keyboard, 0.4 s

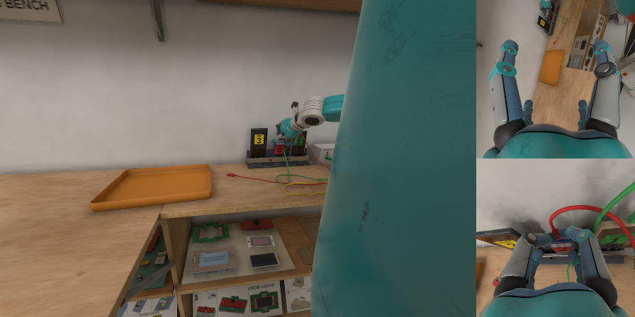R 182 142 680, -23 52 82, 61 74 -30, 36, tips 0 -8 121, 16 0 122, 0 41 123, -41 0 123. L -247 -161 16, 39 55 74, 85 9 -52, 126, tips 0 73 123, 73 0 123, 0 -73 123, -73 0 123. Base. Head -57 20. Camera 282, 0 34 94, 100 0 0

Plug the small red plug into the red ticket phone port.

R> f5 x15
